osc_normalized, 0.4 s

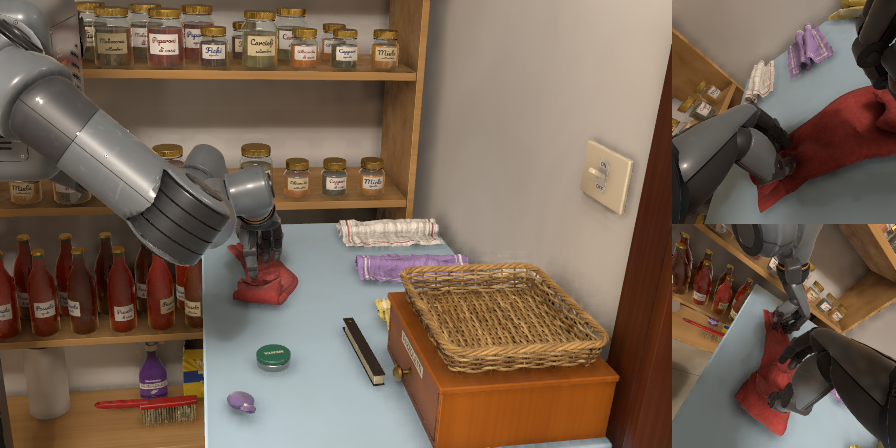R 418 101 65, 3 7 -100, 25 97 7, 46, tips 17 16 123, 26 78 124, 6 80 124, -15 79 121. L 431 274 19, 2 0 -100, -96 -28 -2, 14, tips 17 -31 123, 25 -61 124, 6 -63 124, -13 -57 121. Base. Camera 342 -1144 630, 17 92 -36, 99 -16 4

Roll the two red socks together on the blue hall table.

[-0.052, -0.261, 0.001, 0.193, -0.055, -0.026, 0.39, 0.004, 0.051, -0.004, -0.005, -0.033, -0.001, 0.000, -0.029, -0.004, 0.001, -0.022, 0.000, 0.000, 0.000, 0.000, 0.000, 0.000, 0.000, 0.68, 0.000, 0.000, 0.000, 0.000, 0.000, 0.000, 0.000, 0.000, 0.000, 0.000, 0.000, 0.000, 0.000, 0.000, 0.000]
